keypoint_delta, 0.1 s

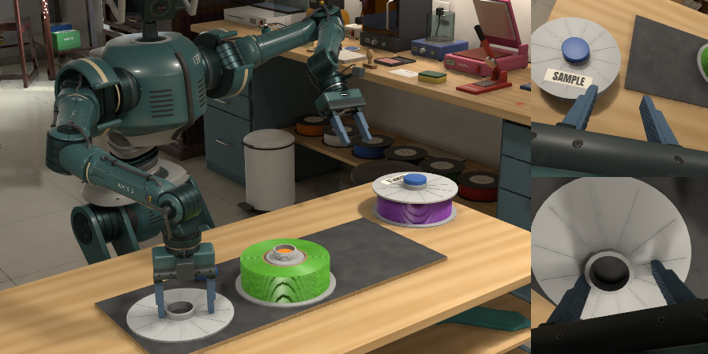R -169 793 1454, -1 100 0, 99 1 16, 80. L 196 645 1988, 34 74 -59, -82 -8 -57, 56. Base. Camera 1679, -1 35 94, 100 3 0

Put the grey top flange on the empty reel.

R490500505540501506461499493 L500500500 B500500500
